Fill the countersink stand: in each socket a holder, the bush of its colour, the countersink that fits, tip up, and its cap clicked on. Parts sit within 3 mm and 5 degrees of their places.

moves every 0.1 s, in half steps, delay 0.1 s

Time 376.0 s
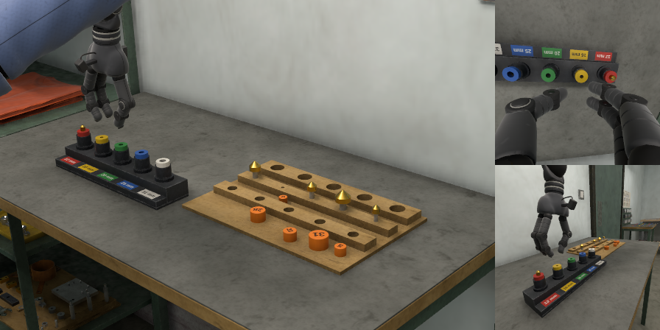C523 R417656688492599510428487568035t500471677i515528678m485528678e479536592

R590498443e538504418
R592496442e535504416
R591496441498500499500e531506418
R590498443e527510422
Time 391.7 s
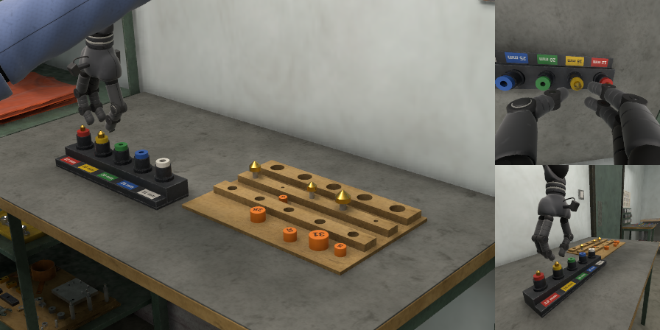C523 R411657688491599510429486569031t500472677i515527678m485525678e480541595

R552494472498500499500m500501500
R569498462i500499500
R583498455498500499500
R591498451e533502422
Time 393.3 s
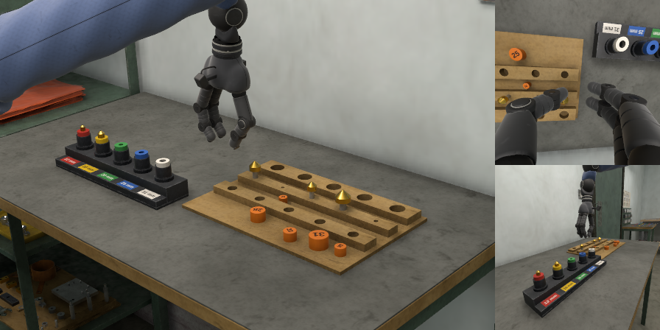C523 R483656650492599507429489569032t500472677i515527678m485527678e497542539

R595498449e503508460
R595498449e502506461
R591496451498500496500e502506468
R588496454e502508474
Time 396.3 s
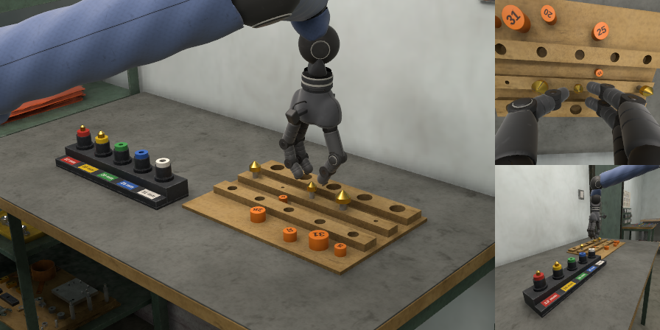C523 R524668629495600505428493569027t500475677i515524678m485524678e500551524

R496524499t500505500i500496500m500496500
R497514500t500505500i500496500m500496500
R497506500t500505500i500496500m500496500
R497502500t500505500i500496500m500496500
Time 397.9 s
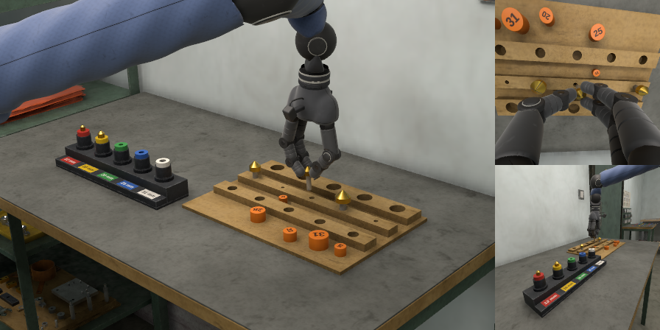C523 R522664629495600505428493569005t500488675i515514677m485516678e499549523

R422434536t500521489i500484493m500480491e488466519
R408458540t500524487i500481492m500478490e492478530
R400478544t500525486i500480491m500477489e496488535
R397490545m500477490e498494542
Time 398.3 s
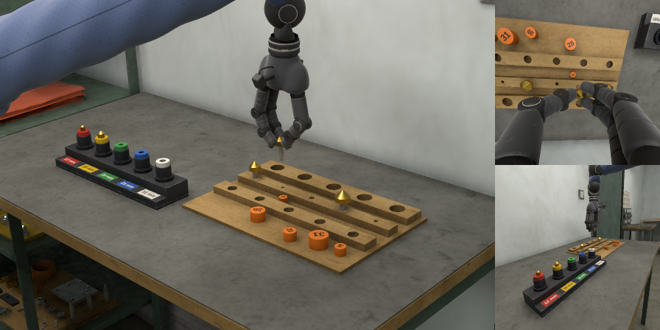C523 R507651636496600505428493569004t500488675i515514677m485516677e496541526

R396494546t500525487e499496544
R396498546e498496549
R395498545e497498550
R395498545t500523488i500483492m500479490e496498555
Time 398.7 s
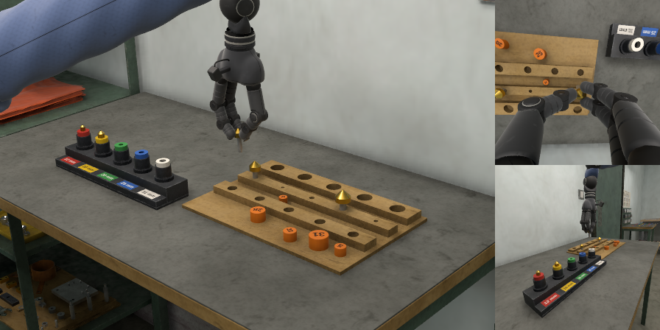C523 R486651646496600505428494569004t500488675i515514677m485516677e495538536

R397496545t500518492i500486495m500483493e493498558
R396496546t500517492i500487495e492498562
R395496548t500519490i500485493m500481492e489498567
R393498547t500523488i500483492m500479491e486498570
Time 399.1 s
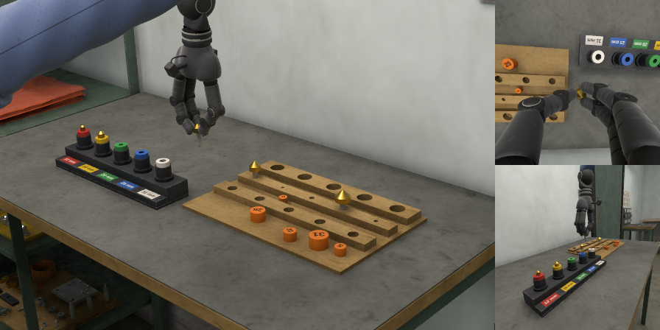C523 R465650655496600505428494569005t500488675i515514677m485516677e493537549

R395498545t500520490i500485493m500482492e484498571
R396498543t500522489i500483493m500479491e481498571
R397498545i500484493m500480491e478500574
R403498541t500519491i500486494m500482492e478500571
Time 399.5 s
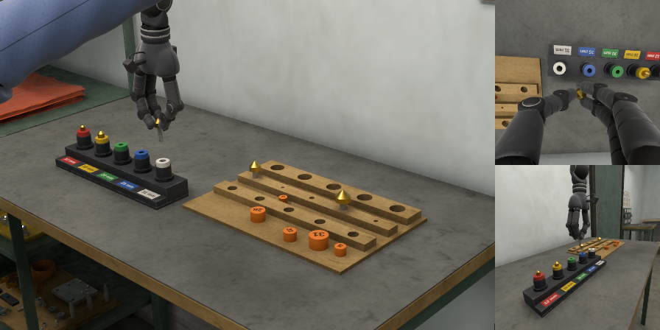C523 R443651665496600505428494569004t500488675i515513677m485516677e489535566

R415498535t500518491i500487494e478500561
R431498528t500517492i500487495m500483493
R451500521i500488495
R471504511
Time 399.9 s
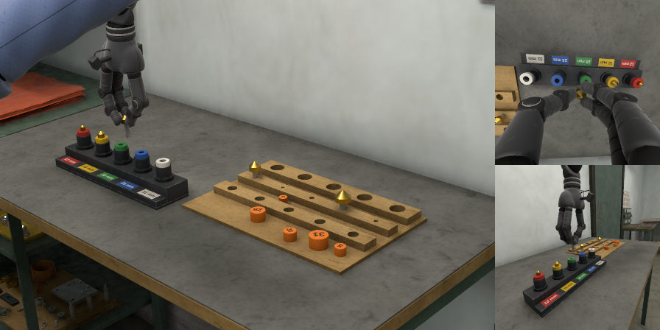C523 R425651673496600505428494569005t500488675i515514677m485516677e483534580

R485508506
R493510502
R496512502
hold
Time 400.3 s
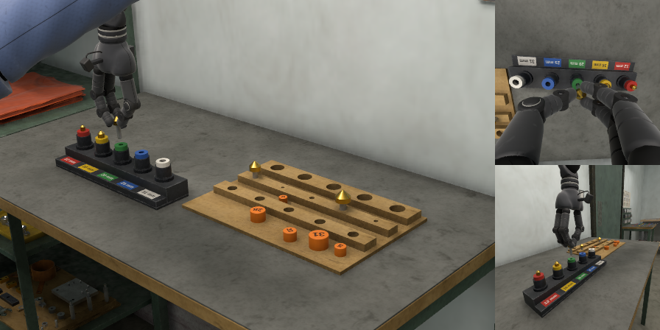C523 R422653675495600505428493569005t500488675i515514677m485516677e483535584

R497502500
hold
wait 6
R497500500
R499504502
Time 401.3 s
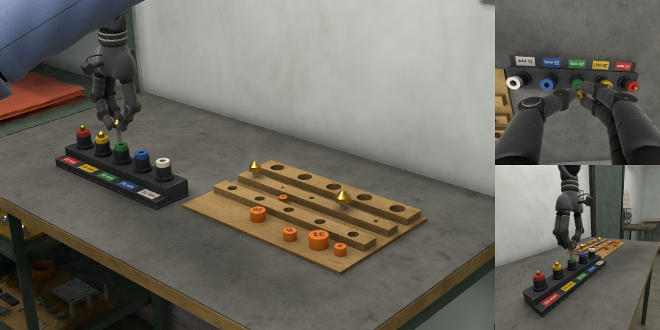C523 R422654675495600505428493569005t500488675i515514677m485516677e483536584

R499506502
R497508500
R497508500
R497506500
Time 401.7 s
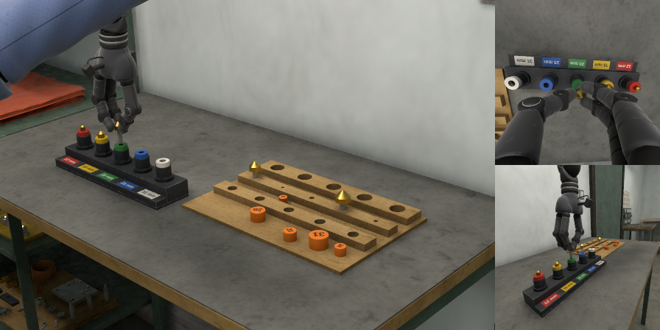C523 R422656675495600505428493569005t500488675i515514677m485516677e483537585

R497506500
R497506500
hold
hold
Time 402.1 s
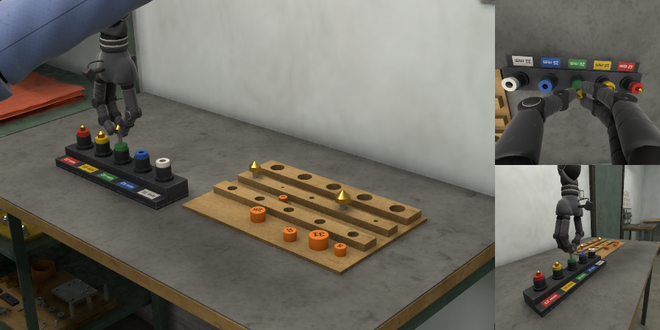C523 R422657675495600505428493569005t500488675i515514677m485516677e484538585

hold
R498504499502500501500
R498510499502500504500
R498518499502500504500e515520491
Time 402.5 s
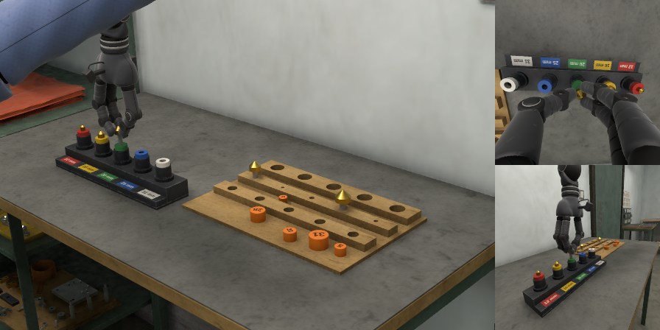C523 R422658675494600506428492569005t500488675i515514677m485516677e484539585

R500522500502500504500e513520493
R498520499e511518496
R497514500502500501500
R497506500
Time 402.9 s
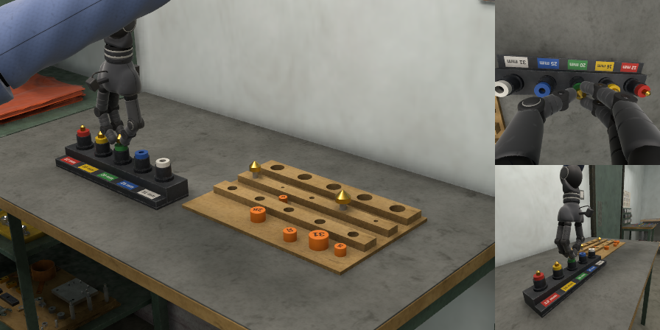C523 R422663675492599506428490569005t500488675i515514677m485516677e486543584

hold
R497498500
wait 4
R497500500t500516493
hold
Rt500518492i500486494m500482492
Rt500521490i500484493m500479491
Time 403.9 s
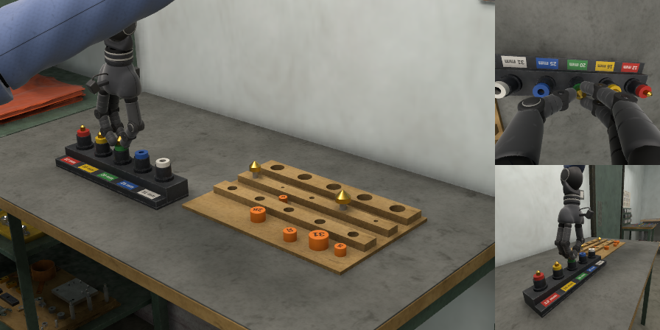C523 R422664675492599507428489569004t500488676i515514677m485516677e487544584

Rt500523488i500482492m500477490
Rt500512495i500491497m500488496
R497502500t500499500i500500501m500500501
Rt500498500i500502500m500502500
R497500500t500497500i500503500m500503500
R497498500t500497500i500505500m500504500
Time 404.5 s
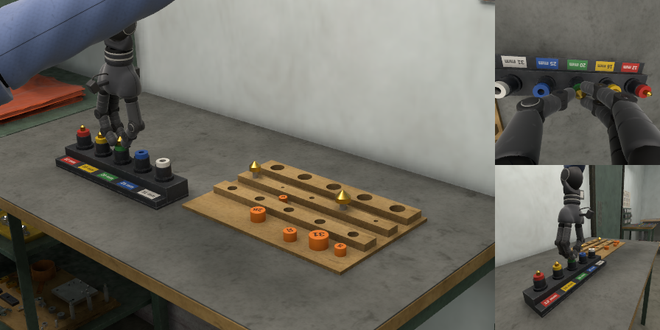C523 R422664675492599507428489569008t500485676i515514677m485517678e487544584

R497492500t500491500i500509500m500509500
R497480500t500485500i500517500m500516500
R497464500i500513500m500513500
R498458499i500507501m500506501
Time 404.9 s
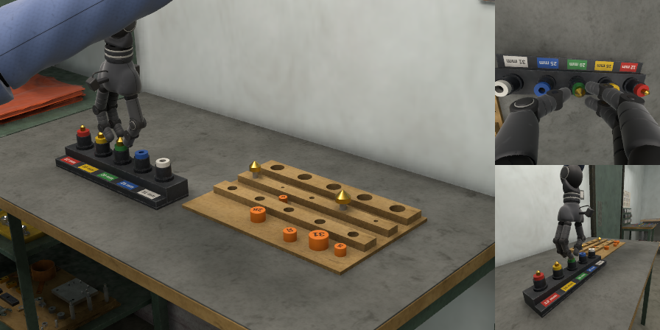C523 R422661675492599507429489569030t500474676i515526677m485528678e487543583

R504462498
R516474495m500498500e499484482
R533486493498500499500
R553496487
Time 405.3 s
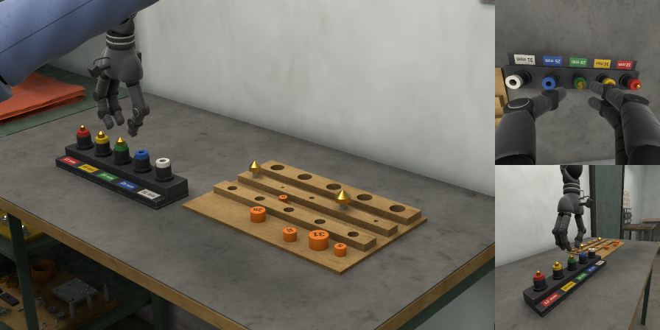C523 R425655674492599507429489569039t500469676i515530678m485531678e486539580

R572500482
R588498477500500497500
R595496475e518502443
R601498474e516500444
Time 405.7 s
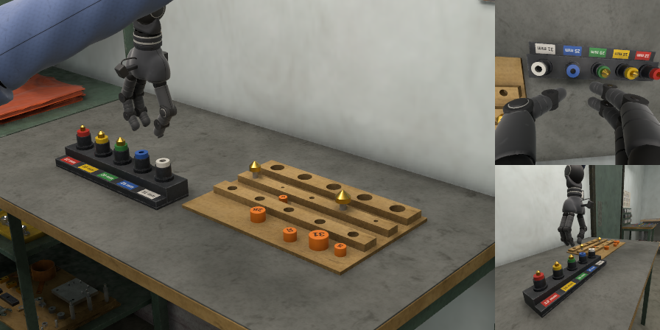C523 R442655670492600507428490569039t500469676i515530678m485530678e490539571

R602496475498500496500
R601498474
R602498475
R601498474e509506462
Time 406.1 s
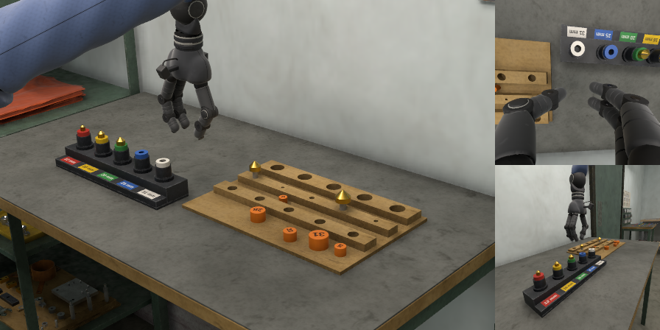C523 R464655664493600506428491569039t500469676i515530678m485530678e493539559

R601496474498502496500e507500465
R594496476e505502474
R587498479498500496500
R572504482
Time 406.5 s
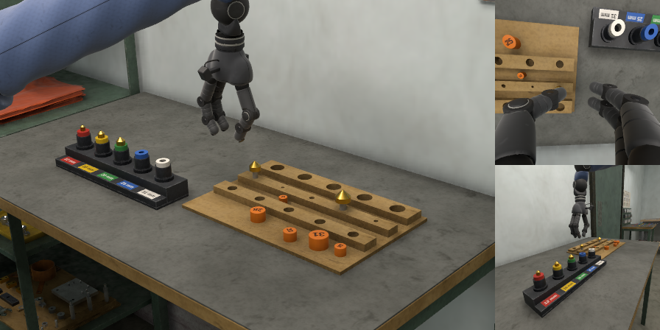C523 R485655659494600505429492570039t500469676i515530678m485530678e495540551

R551512486
R530522493
R514532498
R504538498500500497500
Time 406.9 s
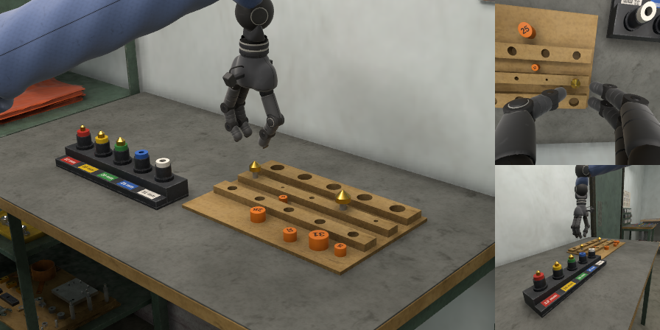C523 R495659657495600504428493569039t500469676i515530678m485530678e496542548

R498534499e505518506
R497524500
R496514499
hold
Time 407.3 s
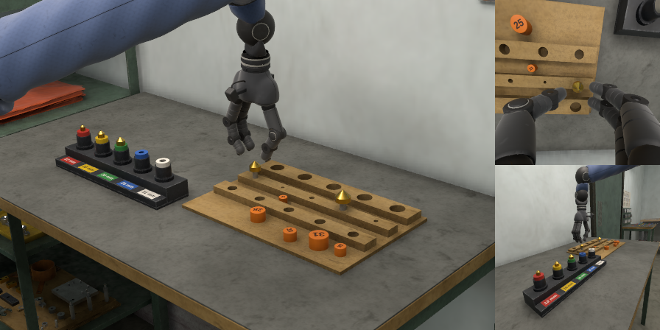C523 R496666657496600504428494569039t500469676i515530678m485530678e497546549

hold
R497498500
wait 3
R497506500t500504501i500495500m500496501
R497516500
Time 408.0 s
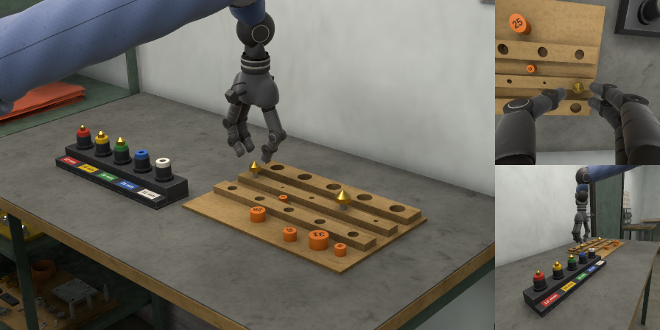C523 R496666656496600504428494569039t500469676i515530678m485530678e497546549

R497526500i500495500m500495500
R497530500t500505500i500495500m500494500
R497526500t500506500i500495500m500494500
R497518500t500506500i500495500m500494500
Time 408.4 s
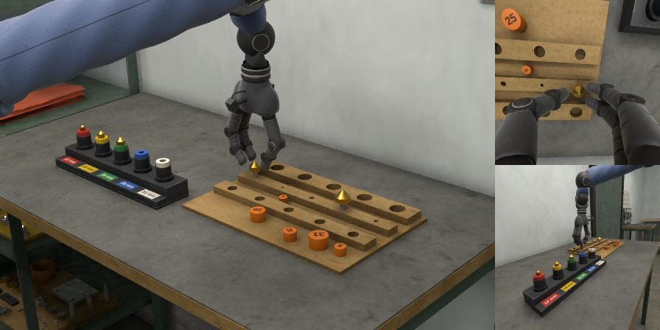C523 R496672656496600504428494569029t500473677i515525678m485525678e498550550

R497510500t500506500i500495500m500494500
Rt500506500i500495500m500494500
Rt500506500i500495500m500494500
Rt500502499i500499499m500498499
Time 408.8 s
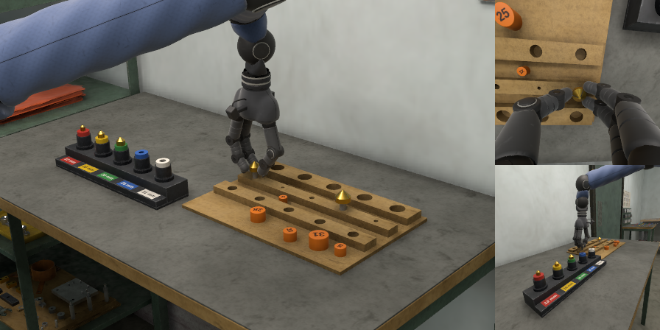C523 R496675656496600504428494569016t500480677i515519678m485519679e499552550

R497498500t500512495i500492497m500490496
Rt500522489i500484493m500482492
Rt500530484i500478490m500476489
R497492500t500528485i500479491m500476489
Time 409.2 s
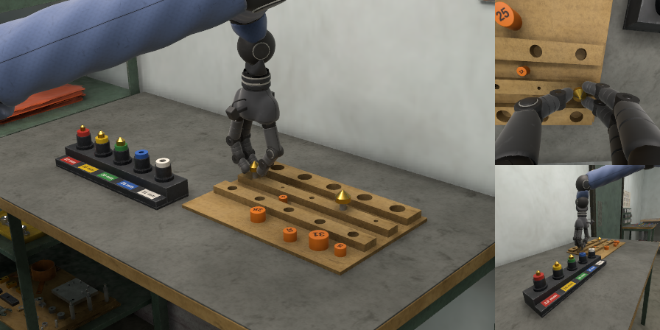C523 R496675656496600504428494569013t500482676i515517678m485518678e499552550

R494484501m500475489
R494466501t500527486e495482496
R490448500e492472494
R476432502e489466494
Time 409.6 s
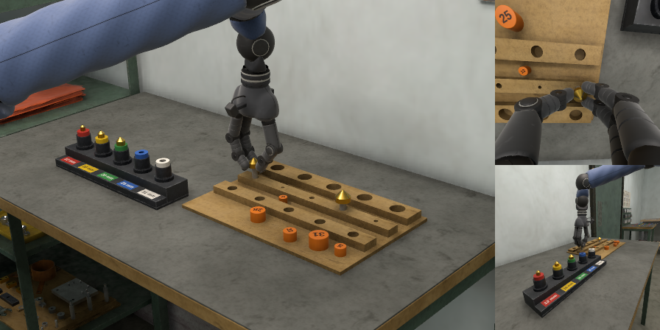C523 R496672656496600504428494569011t500483676i515516677m485518678e498550550

R461424505e487464497
R441424508e486464502
R421432507e485466506
R404452510e486472515
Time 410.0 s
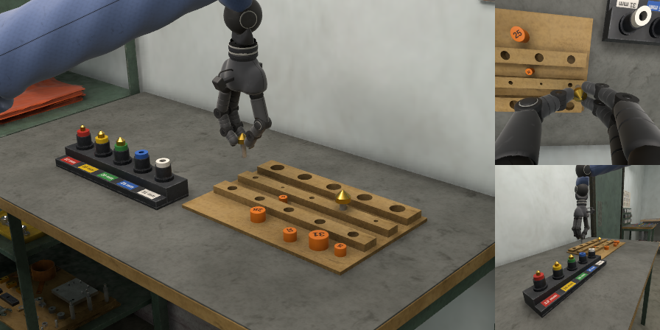C523 R488657657496600505428494569011t500483676i515516677m485518678e495541548

R394470509
R390488511
R390496511
R390498511e489496540
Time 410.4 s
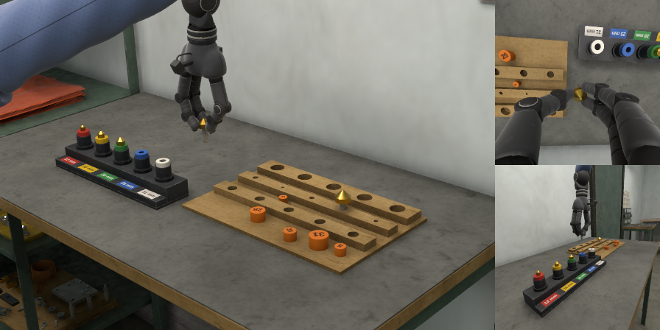C523 R467651659497600505428494569011t500483676i515516677m485518678e493536553

R390498511e488494541
R400498509e488496541
R410498509
R431500508
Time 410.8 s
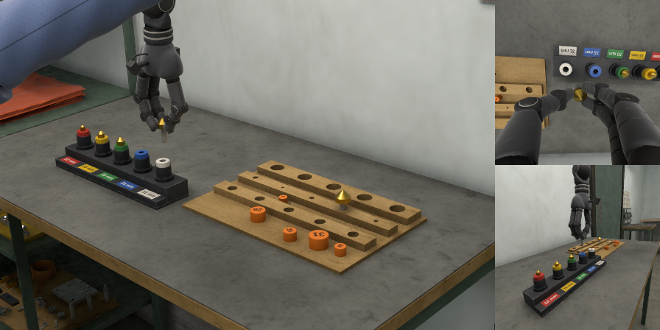C523 R446651661497600504428495569011t500483676i515516677m485518678e490534562

R452502506
R473504502
R486508502
R494510501
